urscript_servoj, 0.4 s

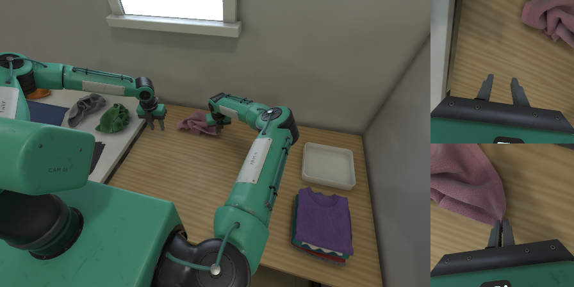R joints 89 11 -117 62 100 -55 23, 740 -45 51, 14 12 -98, 44 -90 -4, 4. L joints 108 34 -125 98 102 -64 66, 605 193 153, 0 0 -100, 17 -99 0, 36. Torso joints 627. Base. Camera 16 -287 871, 60 22 -77, 28 -96 -5
servoj([1.5493, 0.1921, -2.0490, 1.0781, 1.7523, -0.9518, 0.4059]) # right
rq_move(245) # right
servoj([1.8830, 0.5923, -2.1800, 1.7057, 1.7876, -1.1223, 1.1553]) # left
rq_move(171) # left
set_torso([0.627])
set_base([0.000, 0.000, 0.0000])

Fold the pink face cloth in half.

servoj([1.5864, 0.2875, -2.0717, 1.2534, 1.6977, -0.8956, 0.4285]) # right
rq_move(255) # right
